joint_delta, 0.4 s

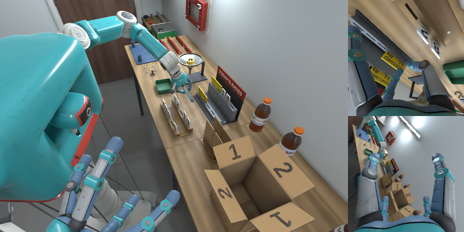R joints 21 46 30 130 -66 72 -106, 349 -258 521, 37 93 -7, 93 -36 2, 126, tips 0 -73 123, 72 0 123, 0 72 123, -72 0 123. L joints 39 76 -59 111 -130 64 -104, 455 426 122, 38 15 -91, -84 -34 -41, 14, tips 0 10 123, 96 0 108, 0 -18 124, -96 0 108. Torso joints 592. Base. Camera 425 -378 779, -3 69 -73, 100 3 -1

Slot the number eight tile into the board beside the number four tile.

R500500500500499500500500 L422559493589433468564500t500500499i502500497m500500500r498500497 B500500500
